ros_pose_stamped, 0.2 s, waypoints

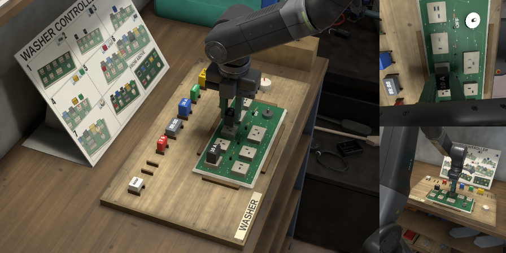R 549 115 95, 0 0 -100, -90 -43 0, 21. Base. Camera -119 851 918, 56 -51 -66, -67 -74 0
pose: {position: {x: 0.5491, y: 0.1152, z: 0.0948}, orientation: {x: 0.846, y: -0.533, z: 0.000, w: 0.000}}
gripper: {position: 0.0207}
base: {forward: 0.0000, left: 0.0000, turn_left: 0.000}

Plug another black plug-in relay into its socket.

pose: {position: {x: 0.5502, y: 0.1157, z: 0.0890}, orientation: {x: 0.846, y: -0.533, z: 0.000, w: 0.000}}
gripper: {position: 0.0000}
base: {forward: 0.0000, left: -0.0001, turn_left: 0.000}
